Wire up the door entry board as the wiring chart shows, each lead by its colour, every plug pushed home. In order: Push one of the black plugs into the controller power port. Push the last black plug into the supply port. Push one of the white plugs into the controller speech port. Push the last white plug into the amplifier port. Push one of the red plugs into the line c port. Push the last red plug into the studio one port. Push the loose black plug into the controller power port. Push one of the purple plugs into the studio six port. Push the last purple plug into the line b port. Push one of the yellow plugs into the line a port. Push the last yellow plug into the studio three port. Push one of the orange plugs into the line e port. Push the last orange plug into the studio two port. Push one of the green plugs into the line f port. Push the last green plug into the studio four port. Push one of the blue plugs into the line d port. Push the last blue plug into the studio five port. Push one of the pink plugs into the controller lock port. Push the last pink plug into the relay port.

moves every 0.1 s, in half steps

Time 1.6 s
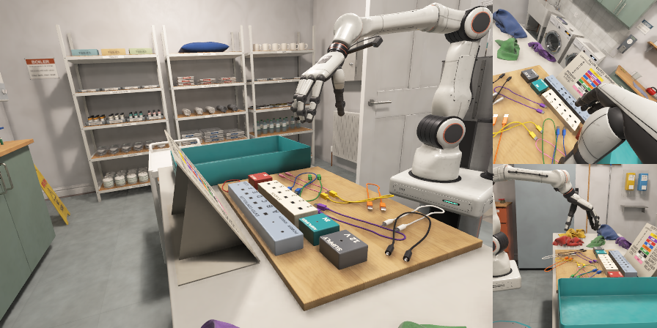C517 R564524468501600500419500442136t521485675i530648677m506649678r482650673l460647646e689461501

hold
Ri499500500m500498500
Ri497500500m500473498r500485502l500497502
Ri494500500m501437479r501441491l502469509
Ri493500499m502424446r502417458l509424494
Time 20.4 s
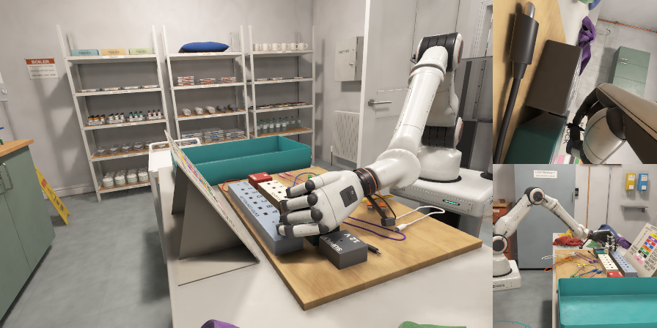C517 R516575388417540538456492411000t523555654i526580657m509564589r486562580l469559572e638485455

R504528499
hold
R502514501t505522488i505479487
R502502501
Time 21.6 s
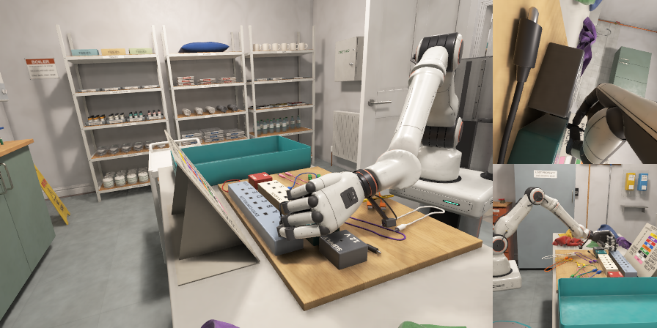C517 R517575388417540538456492411000t523553655i526581657m509564589r486562580l469559572e638485455

Rt500498500i500502500
Rt500497500i500503500
Rt500495500i499505500m500499505r500498503l501498503
Rt501495500m500499508r500498504l500498505
Rt501497500m500499508r500497509l501496506
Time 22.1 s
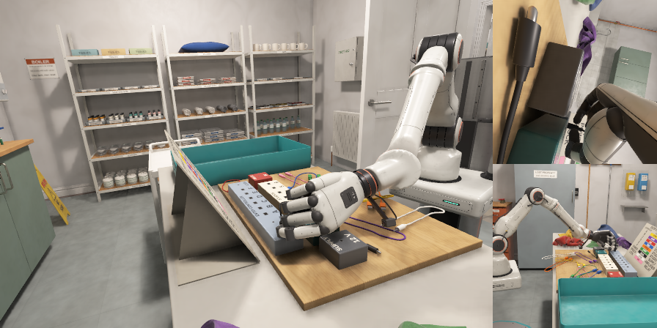C517 R516575388417540538455492411005t523548655i525586657m509563594r486560583l469557575e638485455

Rm499500509r500499506l501498507
R506496500i500499499m499499507r500500505
R519488493m500499505r500500503l500501504
R531478487m500500503r500500503l500500503
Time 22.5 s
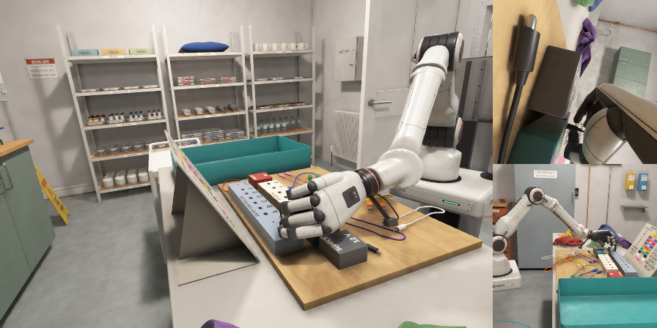C517 R518575387417540538456492411005t524547655i525587657m509561603r486559590l470555582e639484455

R543470482
R545470482m500501502r500499502
R538478486
R523486492
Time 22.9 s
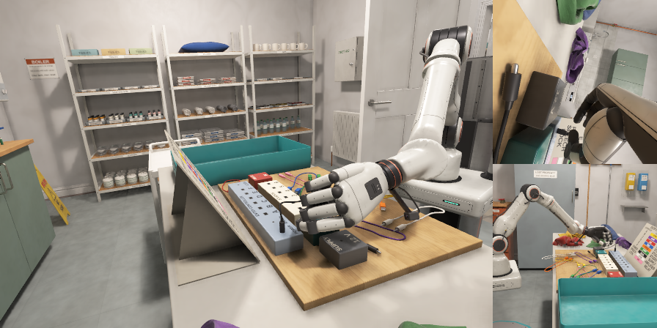C517 R527569383417540538456492411006t524547655i525586657m509562605r486558593l469555584e645481456

R511492497r500499501
hold
hold
R501480502
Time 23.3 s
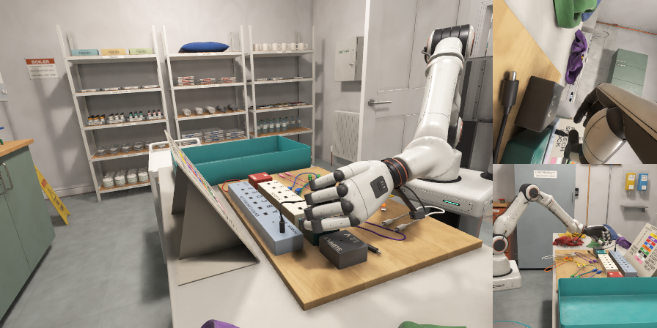C517 R528568382417540538456492411006t524547655i525586657m509562605r486557594l469555584e645480456

R501462502
R499450502
R499450502
R499454502
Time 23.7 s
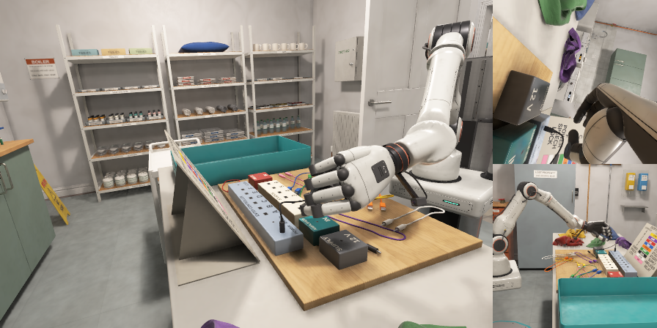C517 R528559382417540538456492411006t524547655i525586657m509562605r486557594l469555584e648477459

R501468502
R501480502
hold
hold
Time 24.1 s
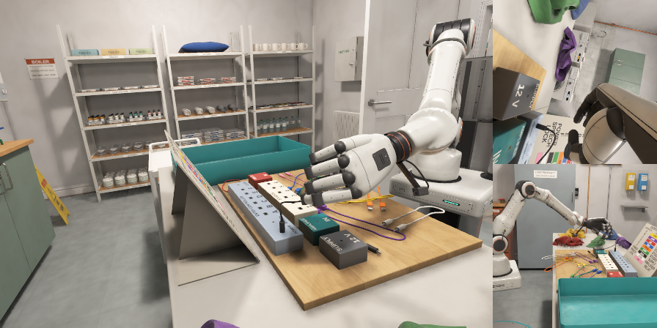C517 R529555382417541538456492411006t524547655i525586657m509562605r486557594l469555584e649476461

hold
Rt500499501i499502503
Rt500490511i497514514
Rt500471521i496537521
Rt500454519i496551514
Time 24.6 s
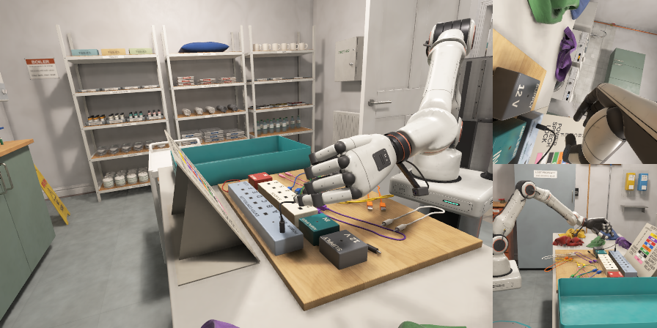C517 R529555382417540538456492411028t524534668i521606673m509562606r486557594l469555584e649476461

Rt500457509i500541503
Rt498470500
Ri502508499
Rt498492498
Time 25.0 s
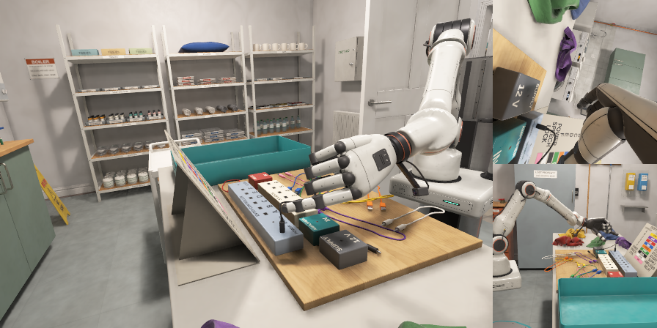C517 R529555382417540538456492411096t522487676i522648676m509562606r486557594l469555584e649476461

Ri500501500
R510496503499500498500t499507501i499488502
R529494501494502492500t500511501i500482502
R551492499488504486500t500512501i500485501
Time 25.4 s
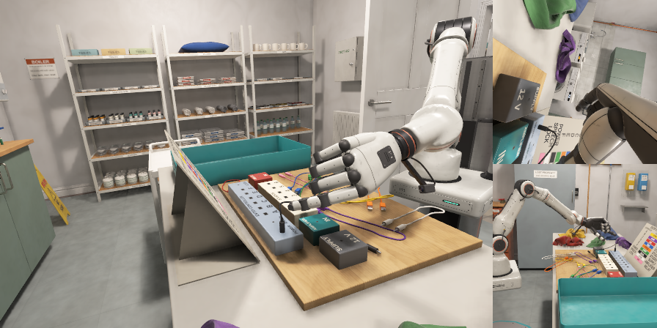C517 R533554382419545537455491411081t522495677i522633678m509562606r486557594l469555584e650475462

R570492496484506478500t500511500i500489500
R587498495480508471500t500511500i500489500
R601508491479508466500t500511500i500489500
R605518492478508464500t500511500i500489500
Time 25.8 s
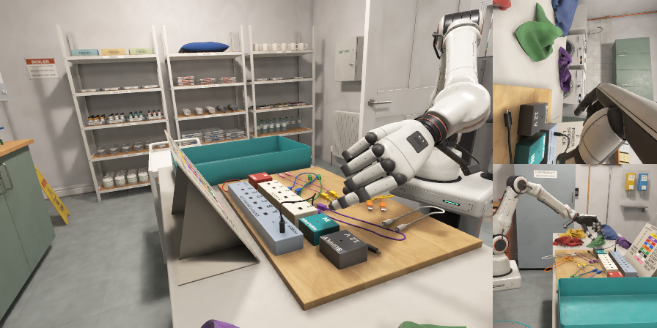C517 R553556379432566532448488415060t522509677i522619678m509562606r486557594l469555584e658469468

R602530494478508464500t500510500i500488500
R590540494483506466500t500510500i500488500
R575550496487506469500t500509500i500488500
R552552499489506476500t500510500i500488500
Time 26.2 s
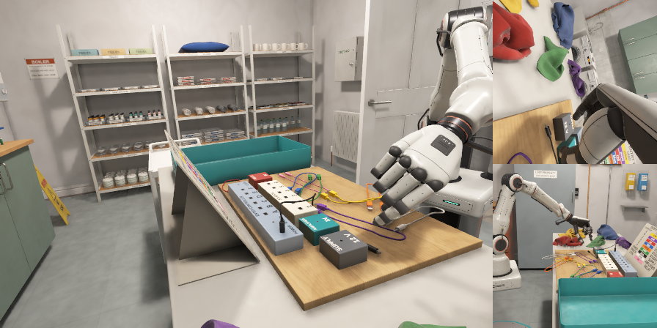C517 R571565378448582526443490419042t521520677i522605678m509562606r486557594l469555584e663467472

R532552504493504483500t500510500i500487500
R515542505497502491500t500510500i500487500
R505532504t500511500i500488500
R501518502t500512500i500494500
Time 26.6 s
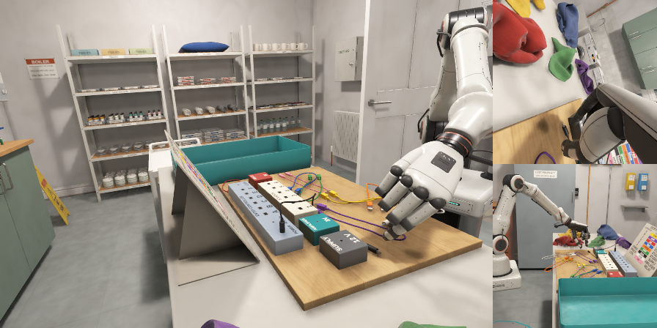C517 R576575378455586524441491420022t522533677i522589679m509562606r486557594l469555584e663468470

Rt500512500i500497500
R501500502t500502499i501496499
Rt501511497i502486496m500500497r500501497l501501498
Rt500504500i500501500m499500500r499500500l501500500
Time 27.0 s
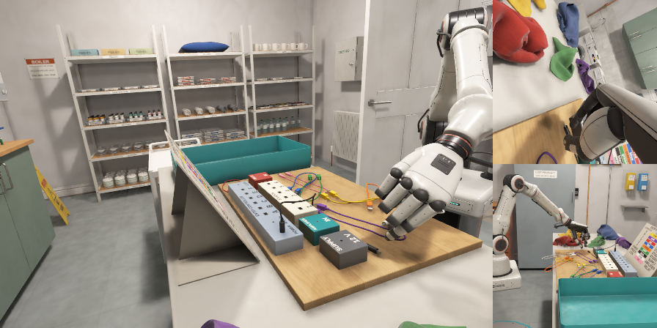C517 R576576378456586524441491420002t522546675i523578676m509562604r486557592l470556583e662468470

R495500503t500502501i499507501m500500501r500500501
R487502502t499498501
R479506502498498499500
R470510501
